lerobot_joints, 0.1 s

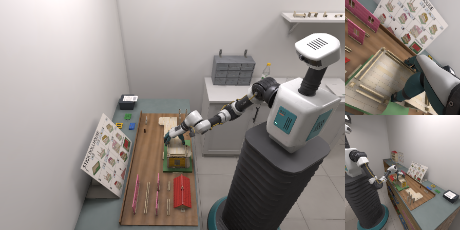R joints -9 34 118 8 -78 43, 396 -401 135, -1 -2 -100, 87 -48 0, 92, tips 15 -5 125, 22 104 125, 4 101 125, -13 101 122, -28 97 106. Torso joints 457. Base. Camera 867 393 1119, -38 -67 -63, -87 49 0
{"j1.pos": -8.8, "j2.pos": 33.7, "j3.pos": 117.9, "j4.pos": 7.8, "j5.pos": -78.2, "j6.pos": 43.4, "grip.pos": 96, "thumb_x.pos": 15.4, "thumb_y.pos": -4.7, "thumb_z.pos": 124.7, "index_x.pos": 21.6, "index_y.pos": 103.6, "index_z.pos": 124.9, "middle_x.pos": 4.5, "middle_y.pos": 100.5, "middle_z.pos": 125.1, "ring_x.pos": -13.3, "ring_y.pos": 100.6, "ring_z.pos": 122.3, "little_x.pos": -28.1, "little_y.pos": 97.2, "little_z.pos": 106.1, "t1.pos": 457.4, "forward.pos": 0.0, "left.pos": 0.0, "turn_left.pos": 0.0}

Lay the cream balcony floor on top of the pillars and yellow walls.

{"j1.pos": -8.8, "j2.pos": 33.0, "j3.pos": 117.3, "j4.pos": 7.3, "j5.pos": -77.6, "j6.pos": 43.0, "grip.pos": 80, "thumb_x.pos": 15.5, "thumb_y.pos": 16.3, "thumb_z.pos": 126.7, "index_x.pos": 21.2, "index_y.pos": 96.1, "index_z.pos": 126.9, "middle_x.pos": 4.0, "middle_y.pos": 93.1, "middle_z.pos": 125.1, "ring_x.pos": -13.6, "ring_y.pos": 97.6, "ring_z.pos": 123.0, "little_x.pos": -27.5, "little_y.pos": 97.8, "little_z.pos": 106.2, "t1.pos": 457.4, "forward.pos": 0.0, "left.pos": 0.2, "turn_left.pos": 0.0}
